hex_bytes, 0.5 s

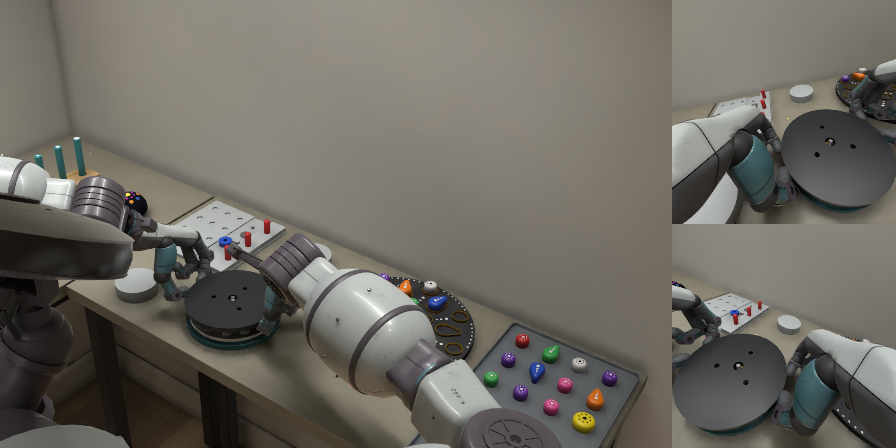R -86 926 1132, -33 94 10, 44 5 90, 13, tips 24 35 133, 26 82 135, 9 54 93. L -243 930 1212, 29 93 -21, -46 -5 -88, 13, tips 24 -34 133, 26 -82 135, 9 -54 92. Camera 962, 1 54 84, 100 -2 0

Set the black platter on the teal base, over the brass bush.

7D77FE842800800800E7D80E8007F87F47F080A8008008007EE80684B800800800E7C8057EC800800800800800800800
